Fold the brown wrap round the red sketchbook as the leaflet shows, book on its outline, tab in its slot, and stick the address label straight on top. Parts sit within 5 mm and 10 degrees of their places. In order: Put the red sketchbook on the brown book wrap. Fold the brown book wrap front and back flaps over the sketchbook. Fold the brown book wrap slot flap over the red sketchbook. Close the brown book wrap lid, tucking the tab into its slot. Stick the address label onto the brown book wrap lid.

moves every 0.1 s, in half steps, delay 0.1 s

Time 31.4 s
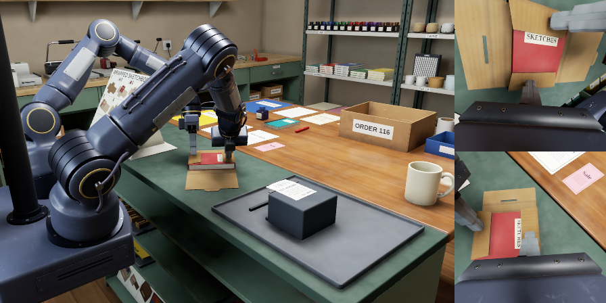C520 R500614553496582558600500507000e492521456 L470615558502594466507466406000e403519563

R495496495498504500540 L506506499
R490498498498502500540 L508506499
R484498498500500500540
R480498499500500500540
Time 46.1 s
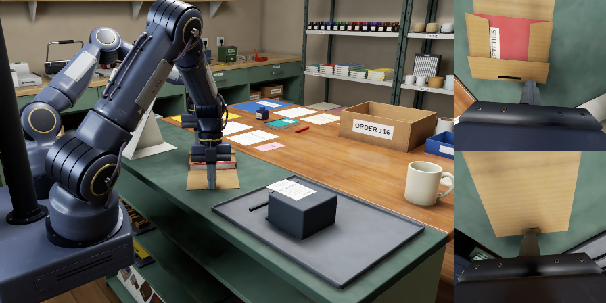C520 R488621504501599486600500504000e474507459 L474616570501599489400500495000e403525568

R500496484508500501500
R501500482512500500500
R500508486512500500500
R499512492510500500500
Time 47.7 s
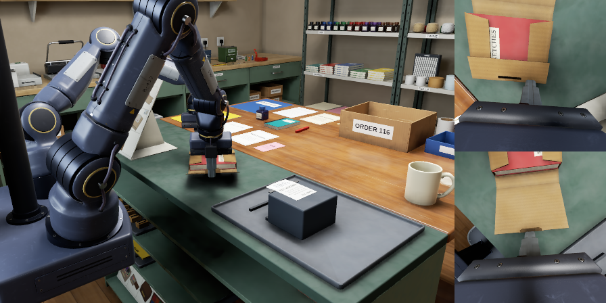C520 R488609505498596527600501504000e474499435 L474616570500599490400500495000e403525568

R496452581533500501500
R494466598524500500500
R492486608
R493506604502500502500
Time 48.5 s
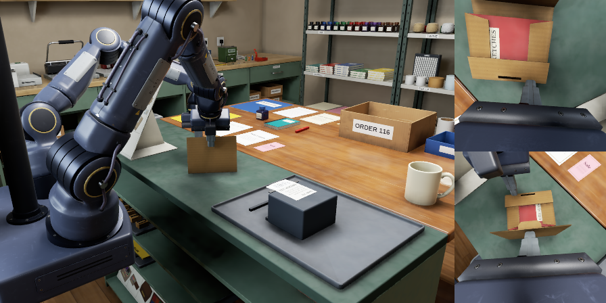C520 R487598535498587550600500504000e476502442 L474616570500599489400500495000e403525568

hold
hold
hold
R499540482
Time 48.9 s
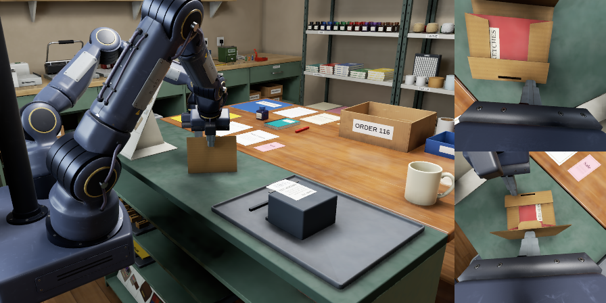C520 R487598535498587550600500504000e476502442 L474616570501599489400500495000e403525568

R500580470
R500598474
R500584490496500499500
R497566494474500500500
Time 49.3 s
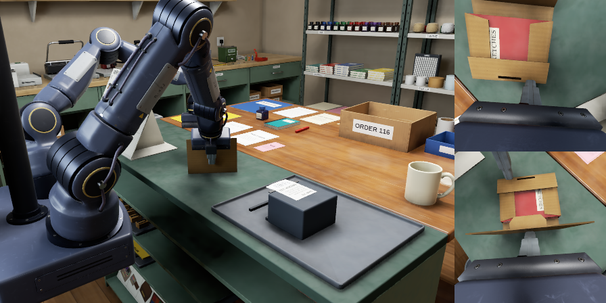C520 R487613530498587550600500504000e480506445 L474616570500599489400500495000e403525568

R499544496449500498500
R500530498439500497500
R499532496439500497500
R499532496459500498500
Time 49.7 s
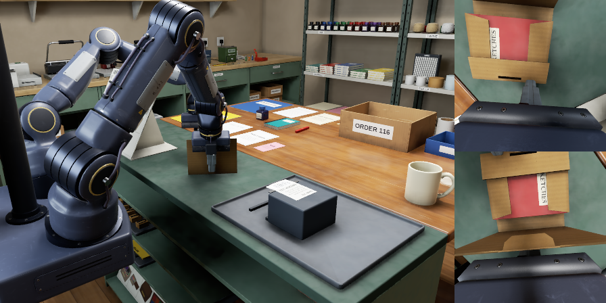C520 R487618531499598520600500505000e476508460 L474616570501599490400500495000e403525568

R500534498
R499530496498500500500
R500524498508502499500
R500522500518502499500
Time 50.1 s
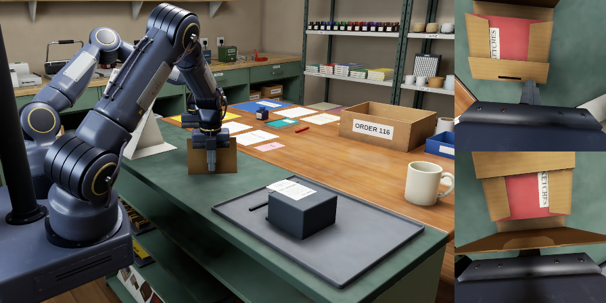C520 R487618532500599512600500505000e473510467 L474616570501599490400500495000e403525568

R499518504527500502500
R498514512533500501500
R499510520535500501500
R499506531535500501500
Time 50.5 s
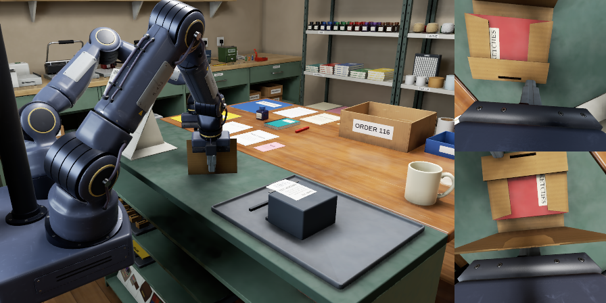C520 R487618531499595531600500504000e476508459 L474616571501600490400500495000e403525568

R495504537530500500500
R493502537524500500500
R496498525516500500500
R498486514
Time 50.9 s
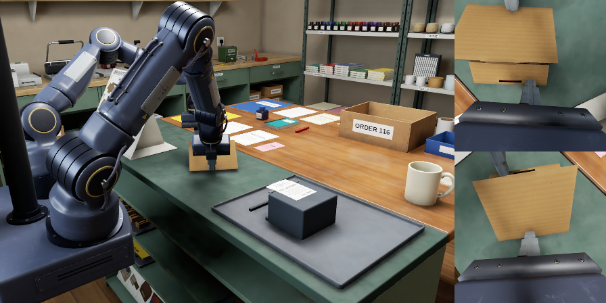C520 R487619537498588547600500504000e481510456 L474616571500599490400500495000e403525568

R498476512 L497512496
R499472518
R498474529 L498512498
R498480541 L498512500
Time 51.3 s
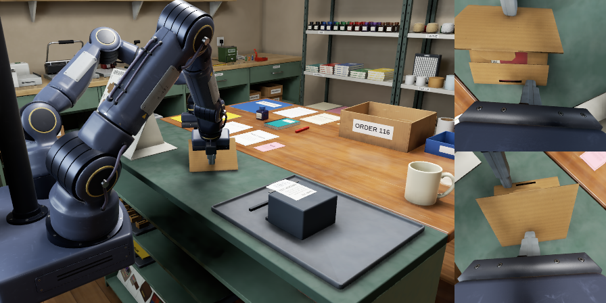C520 R487614541498587549600500504000e480509455 L474616571501599490400500495000e403525568

R498486551
R496494553
R498498551
R497496547
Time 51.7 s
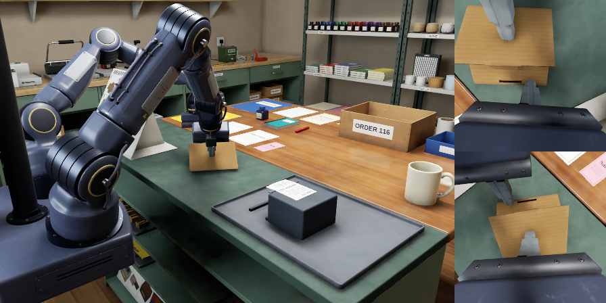C520 R486612551498587549600500504000e479511461 L474616571501599489400500495000e403525568

R496496541
R496496525
hold
hold
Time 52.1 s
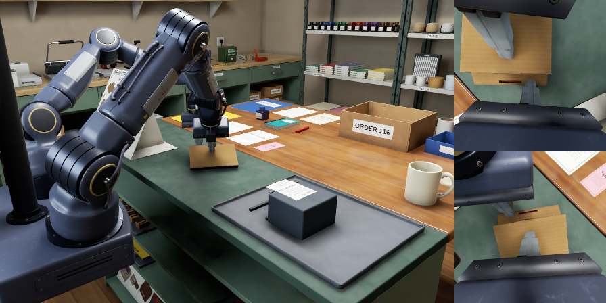C520 R486611557498587549600500504000e478513466 L474616571501599490400500495000e403525568

hold
hold
L497510496500500490500
L498510498503498479500
L498510498502488484500
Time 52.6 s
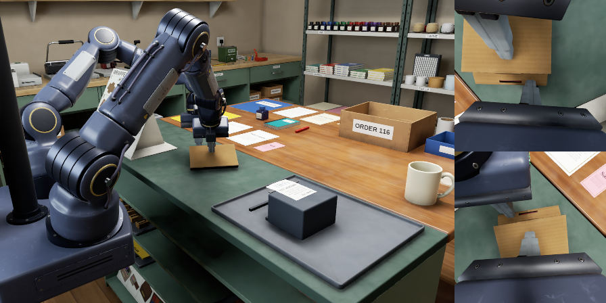C520 R486611558498587549600500504000e477513466 L474616571506599490400505495000e401525568

L498510500497474496500
L498510500496468503500
L498510500496468503500
L498510500496466503500
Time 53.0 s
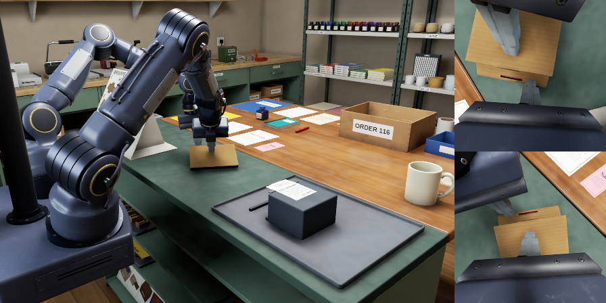C520 R486611558498587550600500504000e477513466 L474615572511599491403509478000e398522568

L498512500497468505500
L500512500498478514500
L500512498498492525500
L500512498496498527500
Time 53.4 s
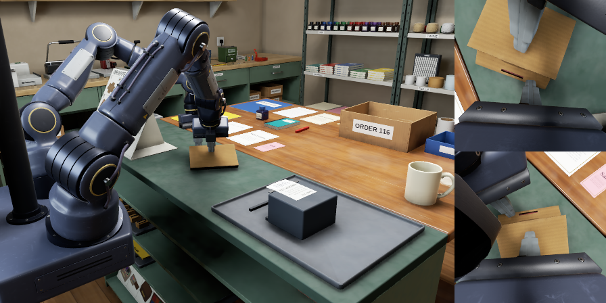C520 R486611558498587550600500504000e477513466 L474616572505599490408501460000e401522567

L500510498496502525500
L500510500498516514500
L500512500498530502500
L500512502497538496500
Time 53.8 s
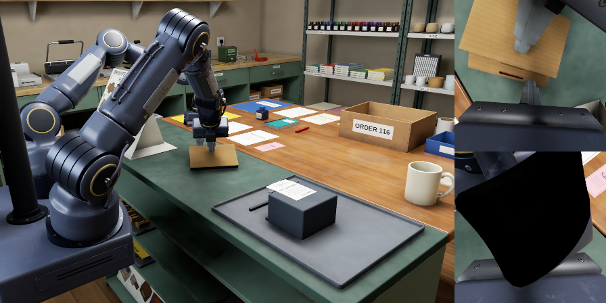C520 R486611558498587550600500504000e477513466 L474615572490599488406487467000e409527566

L500512502497538494500
L498512500500524486500
L498512498503508479500
L498512498502502484500
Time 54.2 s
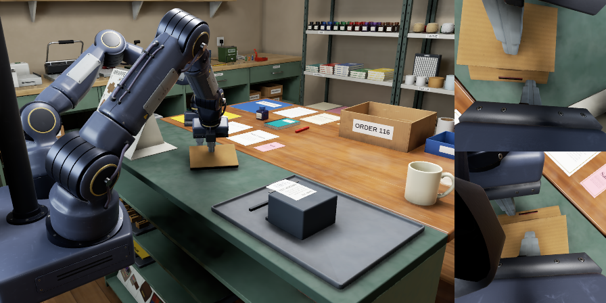C520 R486611558498587550600500504000e477513466 L474616573496599488401495488000e407527567

hold
hold
hold
hold
R505490491500492500500
